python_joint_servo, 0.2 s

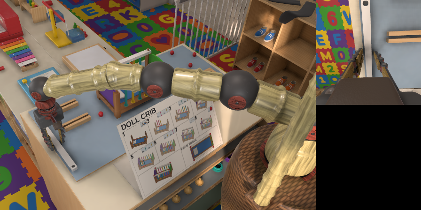R joints -44 76 7 30 0 66 39, 636 596 34, 0 1 -100, 10 -100 -1, 38. Torso joints 231. Base. Camera -225 736 1037, 58 -42 -70, -55 -84 5
arm.servo_j([-0.776, 1.320, 0.125, 0.531, 0.005, 1.152, 0.677])
arm.gripper.move(0.038)
torso.move(0.231)
base.move(0.000, 0.000, 0.000)

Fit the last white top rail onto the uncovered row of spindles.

arm.servo_j([-0.776, 1.320, 0.130, 0.533, 0.004, 1.141, 0.678])
